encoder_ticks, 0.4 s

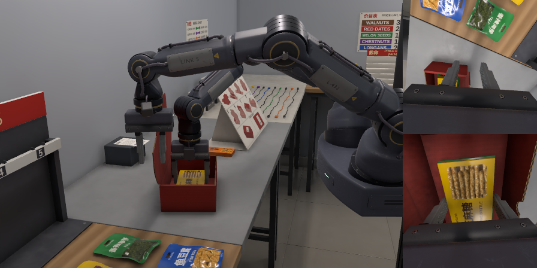R joints -12 69 15 64 -39 61 -49, 573 4 50, 0 0 -100, -100 -2 0, 84. L joints -1 55 5 47 -25 81 -78, 645 223 201, 0 0 -100, 100 7 0, 40. Torso joints 563. Base. Camera 455 1141 545, 7 -95 -29, -100 -7 -2
1909,2838,2222,2781,1602,2737,1494,84,2042,2673,2107,2581,1766,2965,1161,40,563,0,0,2048

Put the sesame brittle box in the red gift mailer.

1914,2851,2217,2781,1597,2720,1494,95,2044,2687,2112,2574,1762,2959,1132,40,563,0,0,2048
